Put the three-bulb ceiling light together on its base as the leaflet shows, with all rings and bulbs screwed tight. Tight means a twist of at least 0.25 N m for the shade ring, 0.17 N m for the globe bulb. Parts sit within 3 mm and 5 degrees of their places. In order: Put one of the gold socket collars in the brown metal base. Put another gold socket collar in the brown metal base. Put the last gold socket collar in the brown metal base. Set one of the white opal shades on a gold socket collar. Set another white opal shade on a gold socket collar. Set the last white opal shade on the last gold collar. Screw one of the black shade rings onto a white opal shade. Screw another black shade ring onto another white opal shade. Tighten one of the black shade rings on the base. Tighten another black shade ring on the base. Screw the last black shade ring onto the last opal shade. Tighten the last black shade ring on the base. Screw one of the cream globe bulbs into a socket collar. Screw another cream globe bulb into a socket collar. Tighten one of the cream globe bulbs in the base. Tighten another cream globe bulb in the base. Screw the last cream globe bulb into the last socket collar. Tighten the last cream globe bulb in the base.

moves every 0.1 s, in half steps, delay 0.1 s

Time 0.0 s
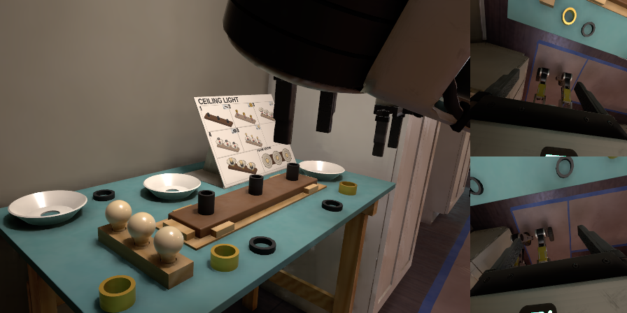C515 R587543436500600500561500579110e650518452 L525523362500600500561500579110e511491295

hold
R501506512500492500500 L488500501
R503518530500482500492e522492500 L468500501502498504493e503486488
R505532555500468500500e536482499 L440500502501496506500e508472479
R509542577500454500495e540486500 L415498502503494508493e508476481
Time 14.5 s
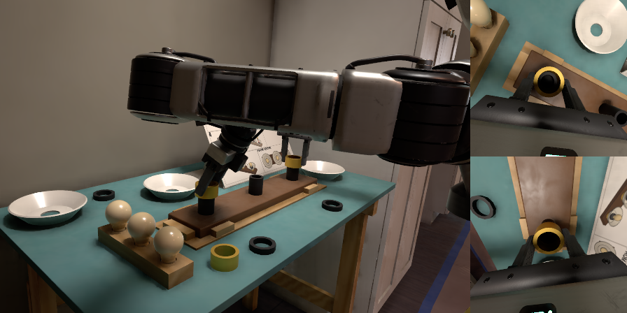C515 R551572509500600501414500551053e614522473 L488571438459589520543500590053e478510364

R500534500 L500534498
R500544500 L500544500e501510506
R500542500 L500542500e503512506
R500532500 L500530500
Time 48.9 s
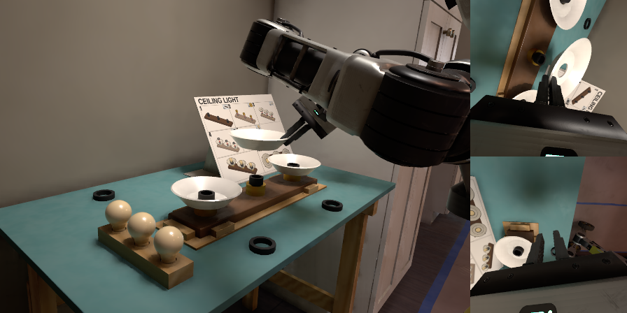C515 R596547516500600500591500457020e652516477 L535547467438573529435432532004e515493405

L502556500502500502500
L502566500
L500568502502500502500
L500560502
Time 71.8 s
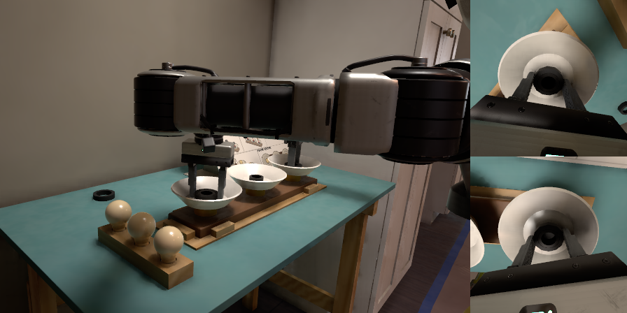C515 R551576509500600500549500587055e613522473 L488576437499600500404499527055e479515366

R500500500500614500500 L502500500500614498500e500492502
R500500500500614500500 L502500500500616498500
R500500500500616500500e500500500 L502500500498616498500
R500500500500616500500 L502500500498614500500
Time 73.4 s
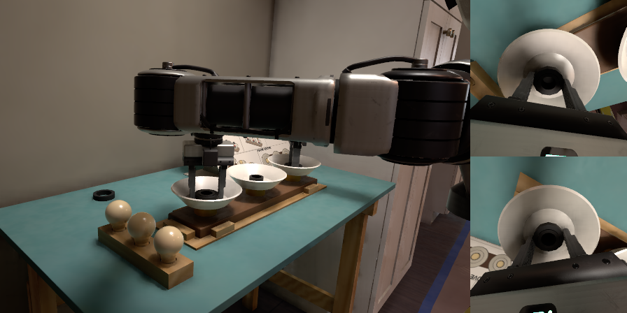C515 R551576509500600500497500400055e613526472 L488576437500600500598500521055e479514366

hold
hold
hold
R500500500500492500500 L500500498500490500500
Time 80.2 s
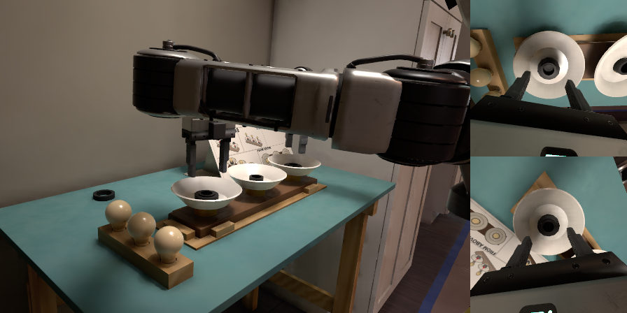C515 R551561509500600500535500406071e612519473 L488561437500600500583500556070e478508366

hold
R500500500 L500500500
B501500499
B509500490
B522500473
R502504504 L501502506 B537499456
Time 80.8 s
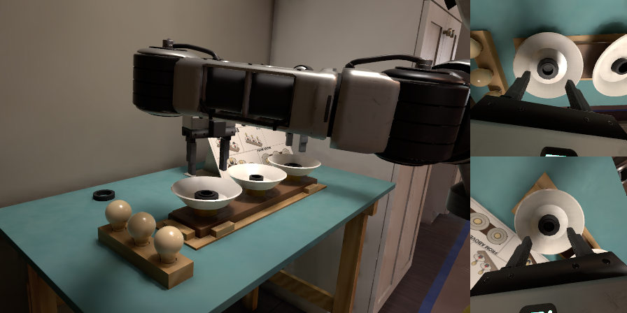C515 R552560510500600500534500406071e612518473 L489560439500600500583500555070e478507368

B548497444
R504502502 B553497439
B551497440
B542498449
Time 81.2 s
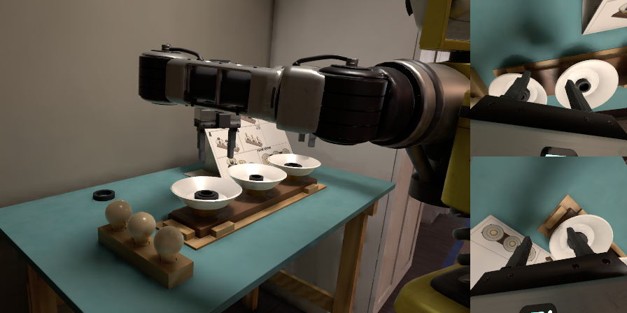C515 R566561533500600500519500402071e621519487 L493561473500600500591500542070e471507404

B529499465
R498498498 B513500483
R496496498 L498498496
R496496498 L496498496
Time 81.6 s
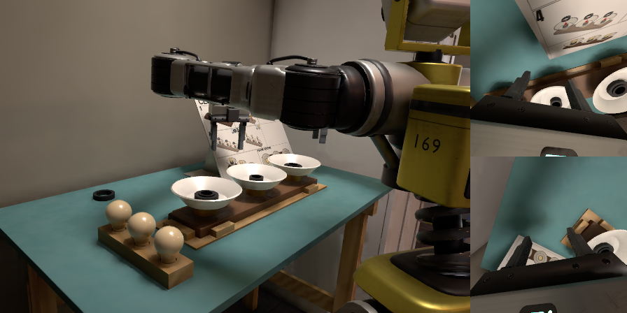C515 R579561548500600500507500400071e627519496 L499561496500600500595500531070e469507430

L498500498
hold
hold
hold
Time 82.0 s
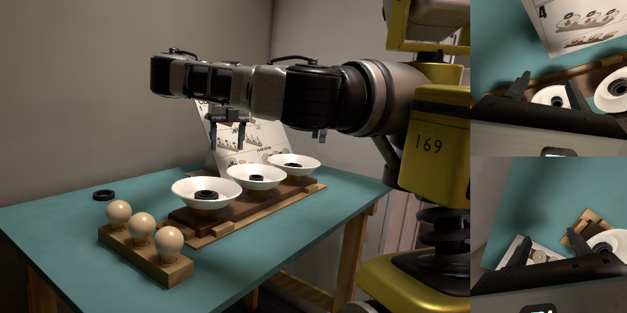C515 R578561547500600500508500400071e627518495 L498561495500600500595500531070e469507429

L482506494500480500500
L461512488500458500500
L439518482500436500500
L424522477500418500500
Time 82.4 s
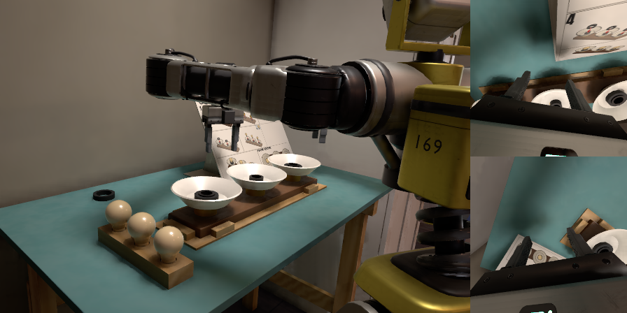C515 R578561547500600500508500400071e627518495 L493562493500600500586500550070e468508427

L416526474500410500500
L416528474500408500503
L416526474500408500500
L416526474500408502500
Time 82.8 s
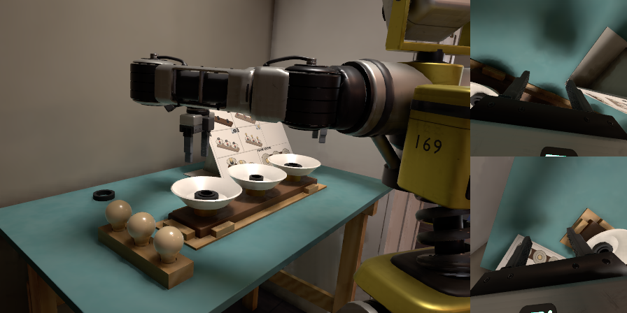C515 R578561547500600500508500400071e627518495 L475568488501600500536500593073e462511418

L416526474500408502500
L416526476500408500500e490504477
L416526476500410500500e492500477
L416524474500410500500
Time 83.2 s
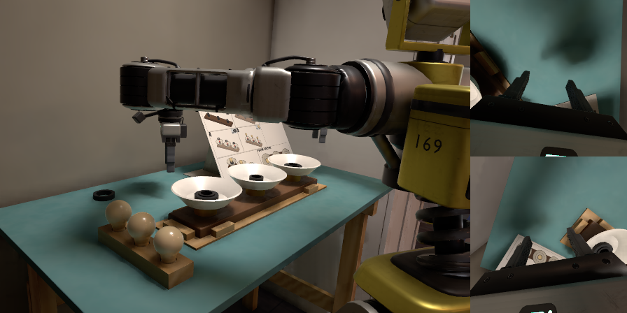C515 R578561547500600500508500400071e627518495 L456574482500600500468500595073e460513411

L416524474500408500500
L416526474500408502503
L416526474500408502500
L416526474500408500500
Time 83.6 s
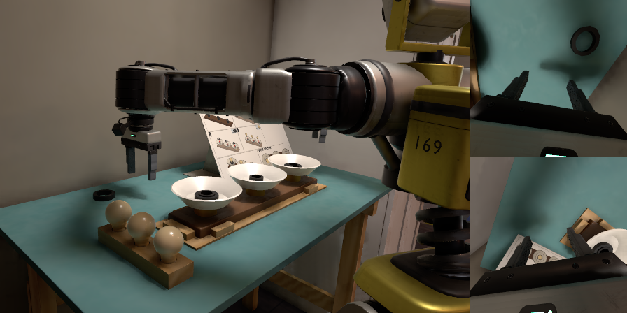C515 R578561547500600500508500400071e627518495 L438579476500600500415500552076e459514408

L418526476500410500500
L420526476500414502500
L435520482500428502500
L453514486500448502500
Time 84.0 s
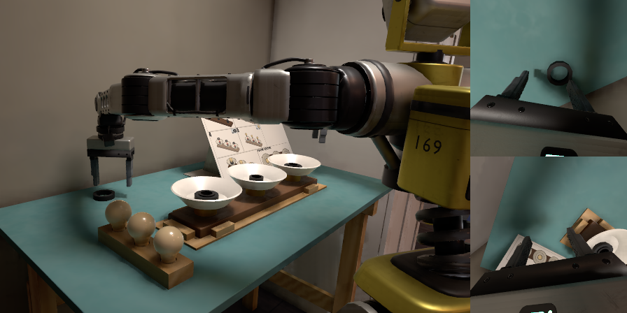C515 R578561547500600500508500400071e627518495 L420585471500600500401500488076e460518412

L476506494500474502500
hold
L500500500500500500500
hold
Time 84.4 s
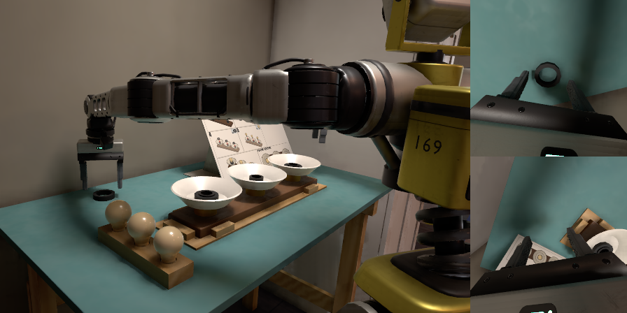C515 R578561547500600500508500400071e627518495 L416586470500600500404500471076e462519415

hold
L502510502
L502520504
L502526502
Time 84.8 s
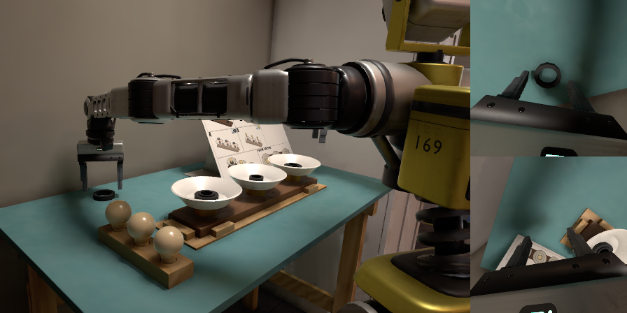C515 R578561547500600500508500400071e627518495 L416588470500600500404500471076e462520416

L502524500
L502518500
L500510502
hold
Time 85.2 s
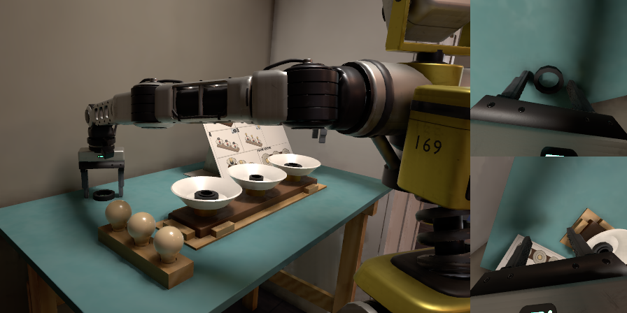C515 R578561547500600500508500400071e627518495 L417592470500600500404500471076e463522417

L500502500
L500502500500500500469
hold
hold
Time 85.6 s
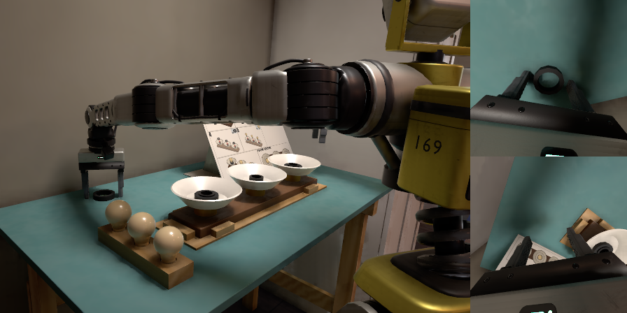C515 R578561547500600500508500400071e627518495 L416593470500600500404500471059e463523418

hold
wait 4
L500498498
hold
hold
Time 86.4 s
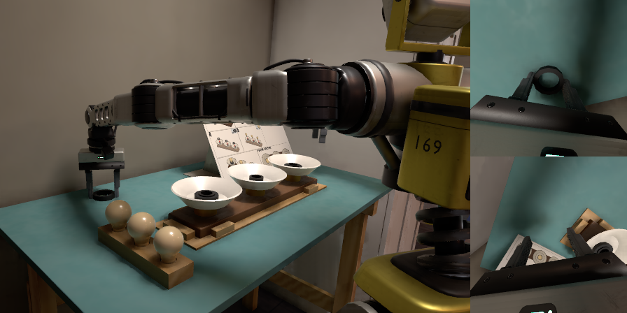C515 R578561547500600500508500400071e627518495 L416592470500600500404500471054e463522417

hold
L500480500500498500500
L504456500500494500500
L510430501500482500500
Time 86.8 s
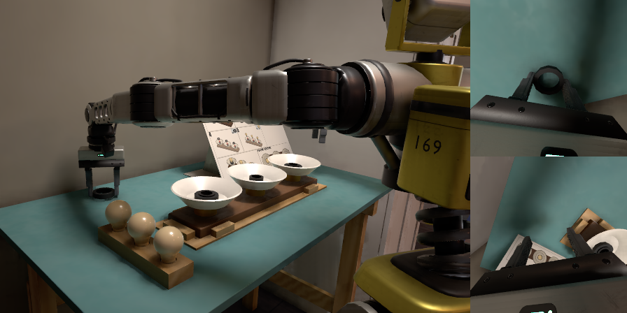C515 R578561547500600500508500400071e627518495 L416589470500600500405500470054e463522416

L520414500500470500500
L538410500500460500500
L556418501498456500500
L574436501498456500500
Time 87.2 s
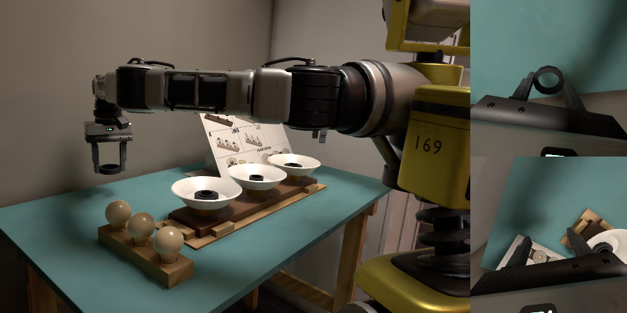C515 R578561547500600500508500400071e627518495 L423572470499600500415500448054e459514409

L588456502500456500500
L598476503500458498500e495484471
L604490502500462498500
L604498504500464498500
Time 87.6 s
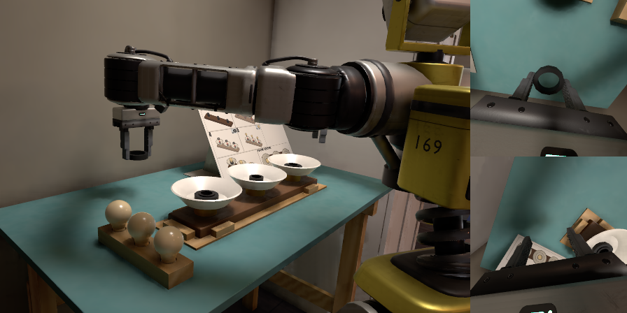C515 R578561547500600500508500400071e627518495 L442563471499600500435500424054e457509401

L604502504498464498500
L604502504498464498500
L606502504500464498500
L606502504500464498500
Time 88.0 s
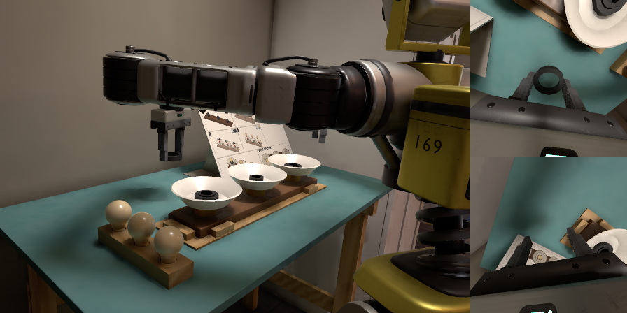C515 R578561547500600500508500400071e627518495 L465563471499600500458500409054e457509400

L604502504500464500500
L604500502500466500500
L604500502500466498500e512492541
L602500503500464498500e516490548
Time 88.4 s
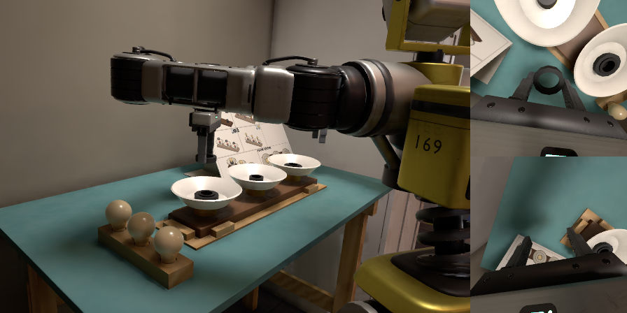C515 R578561547500600500508500400071e627518495 L488563472499600500482500402054e458509405

L602500503498464500500e519492554
L602500501498464500500
L598500503500466500500
L578500501500472498500
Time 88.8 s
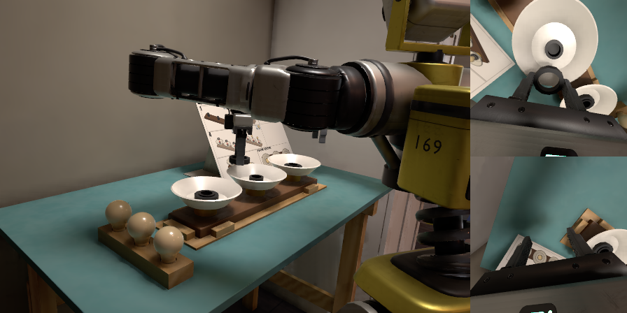C515 R578561547500600500508500400071e627518495 L510563472499600500509500400054e462507417

L554500501500480498500
L528500501
hold
hold
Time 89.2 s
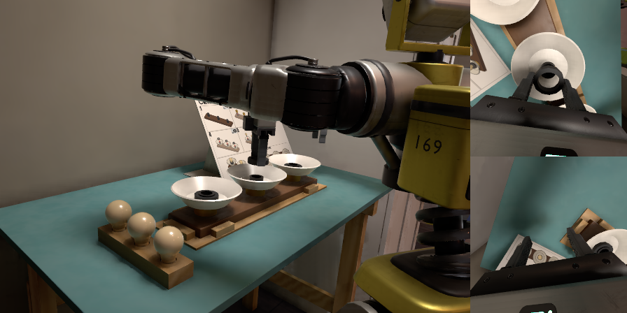C515 R578561547500600500508500400071e627518495 L520563473500600500521500402054e466507425

hold
hold
L498522500
L498544502
L498548502502500500500
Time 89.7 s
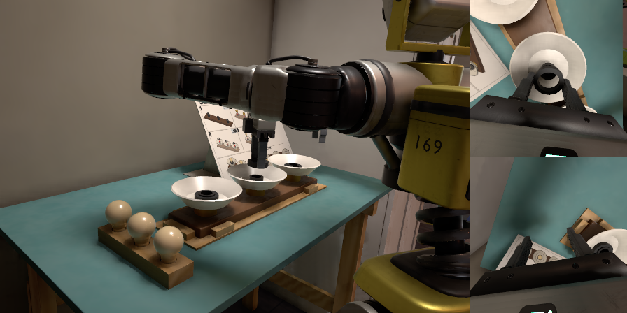C515 R578561547500600500508500400071e627518495 L520566473500600500520500402054e466508425

L500538502
L500530500
L500522500
L500512500
